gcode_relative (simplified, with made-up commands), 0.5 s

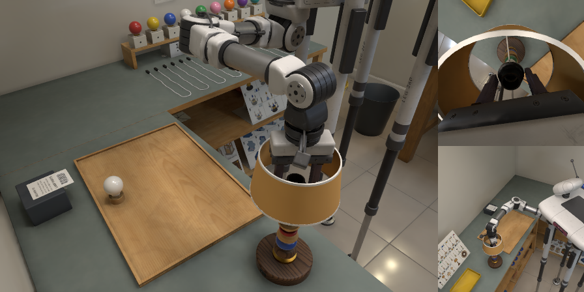R 368 538 269, 0 1 -100, 99 -14 0, 58. Base. Camera 580 1016 762, -10 -78 -61, -99 14 -3

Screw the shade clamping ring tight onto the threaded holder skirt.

G91 G1 X-0.7 Y0.6 Z0.0 A-0.4 B-0.4 C59.7 S57.6
